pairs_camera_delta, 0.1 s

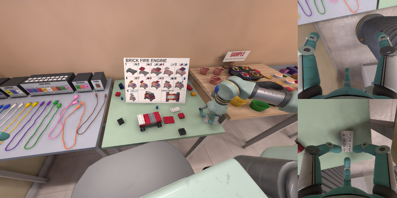R 353 116 590, 0 70 71, 75 47 -46, 32, tips 0 -24 133, 21 12 133, -21 12 133. L -434 118 215, 0 71 71, 88 -33 33, 142, tips 0 82 147, 71 -41 147, -71 -41 147. Base. Head -18 45. Camera 527, 0 -71 -71

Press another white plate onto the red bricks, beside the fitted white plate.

R: position x=-1 y=+10 z=+10 rotation rx=+0.0 ry=+0.0 rz=+0.0 grip=-1 thumb thumb_x=+0 thumb_y=+0 thumb_z=+0 index index_x=+0 index_y=+0 index_z=+0 middle middle_x=+0 middle_y=+0 middle_z=+0 | L: position x=+0 y=+0 z=+0 rotation rx=+0.0 ry=+0.1 rz=+0.0 | base forward=+0 left=+0 turn_left=+0.0
